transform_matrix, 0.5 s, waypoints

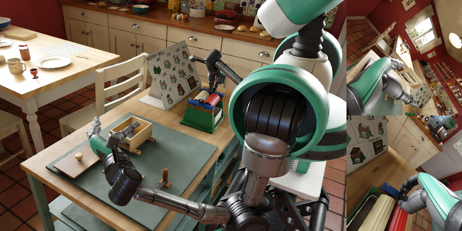R 420 -436 149, -1 -1 -100, 8 -100 1, 25, tips 12 25 124, 24 66 127, 5 65 126, -10 41 56, -22 42 51. L 409 279 323, 31 -95 8, -95 -30 12, 96, tips 15 12 123, 21 -106 124, 4 -106 125, -13 -107 122, -28 -104 102. Base. Camera -32 735 738, 42 -74 -52, -85 -52 5
right matrix: 0.996 0.084 -0.006 0.420 0.084 -0.996 -0.008 -0.436 -0.007 0.008 -1.000 0.149; gripper: 0.025; thumb: 0.012 0.025 0.124; index: 0.024 0.066 0.127; middle: 0.005 0.065 0.126; ring: -0.010 0.041 0.056; little: -0.022 0.042 0.051
left matrix: 0.086 -0.946 0.312 0.409 0.108 -0.303 -0.947 0.279 0.990 0.115 0.076 0.323; gripper: 0.096; thumb: 0.015 0.012 0.123; index: 0.021 -0.106 0.124; middle: 0.004 -0.106 0.125; ring: -0.013 -0.107 0.122; little: -0.028 -0.104 0.102
base: 0.000 0.000 0.000

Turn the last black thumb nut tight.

right matrix: 0.627 0.779 -0.012 0.423 0.779 -0.627 -0.006 -0.434 -0.012 -0.005 -1.000 0.148; gripper: 0.044; thumb: 0.015 0.018 0.125; index: 0.024 0.075 0.126; middle: 0.007 0.078 0.125; ring: -0.010 0.040 0.063; little: -0.021 0.040 0.057
left matrix: 0.087 -0.946 0.312 0.410 0.108 -0.303 -0.947 0.279 0.990 0.116 0.076 0.322
base: 0.000 0.000 0.001
